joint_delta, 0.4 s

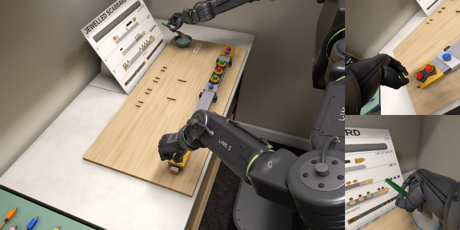R joints 66 48 -87 76 14 -38 134, 702 -313 115, 58 37 -72, 63 -77 11, 4, tips 15 27 90, 16 48 92, 5 38 53, -8 36 47, -19 35 43. L joints 82 87 -110 127 36 -46 65, 424 338 102, 0 0 -100, -100 -1 0, 4, tips 13 -31 104, 20 -48 105, 5 -48 105, -8 -34 55, -18 -33 49. Torso joints 733. Base. Camera 237 763 744, 28 -64 -71, -93 -37 -3

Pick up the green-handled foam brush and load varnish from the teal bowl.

R472544538701439421567497t501508496i501492495m500500500r499500500l501499500 L515577544403701579244499t500500500i500500500m500500499r500500500l500500500 B500500500
